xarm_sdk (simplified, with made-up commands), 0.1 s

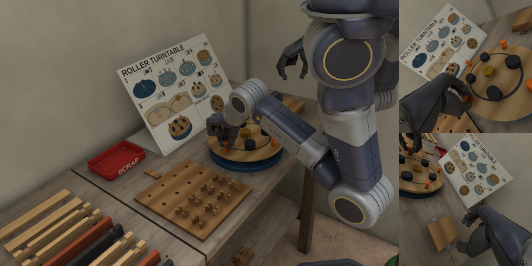R 419 -291 933, 0 0 -100, 84 54 0, 42, tips 15 18 124, 24 75 125, 6 75 125, -10 40 66, -22 39 60. L 399 117 881, 8 2 -100, -92 38 -7, 5, tips 15 -36 124, 24 -55 126, 7 -57 126, -10 -42 59, -21 -41 54. Base. Camera -106 714 1413, 61 -59 -53, -74 -67 -9
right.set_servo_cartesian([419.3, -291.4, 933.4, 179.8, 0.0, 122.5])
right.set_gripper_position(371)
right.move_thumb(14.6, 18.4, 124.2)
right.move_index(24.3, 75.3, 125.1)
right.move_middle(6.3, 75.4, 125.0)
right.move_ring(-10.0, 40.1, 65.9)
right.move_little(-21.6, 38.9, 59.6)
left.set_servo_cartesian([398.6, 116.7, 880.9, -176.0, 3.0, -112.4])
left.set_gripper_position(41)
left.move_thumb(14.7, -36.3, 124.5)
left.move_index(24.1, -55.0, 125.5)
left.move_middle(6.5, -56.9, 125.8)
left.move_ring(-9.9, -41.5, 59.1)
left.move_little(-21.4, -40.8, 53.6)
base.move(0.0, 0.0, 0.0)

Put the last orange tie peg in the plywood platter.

right.set_servo_cartesian([419.3, -291.2, 933.5, 179.8, 0.0, 122.5])
right.set_gripper_position(372)
right.move_thumb(14.0, 18.2, 124.2)
right.move_index(24.0, 74.7, 125.1)
right.move_middle(6.1, 75.5, 124.7)
right.move_ring(-10.0, 40.2, 65.9)
right.move_little(-21.4, 38.9, 59.6)
left.set_servo_cartesian([398.2, 116.7, 877.7, -176.0, 3.1, -112.4])
left.set_gripper_position(0)
left.move_thumb(14.1, -41.3, 123.5)
left.move_index(23.5, -52.9, 124.8)
left.move_middle(6.1, -53.4, 124.5)
left.move_ring(-10.1, -41.3, 59.0)
left.move_little(-21.0, -40.9, 53.7)
base.move(0.1, 0.0, 0.0)
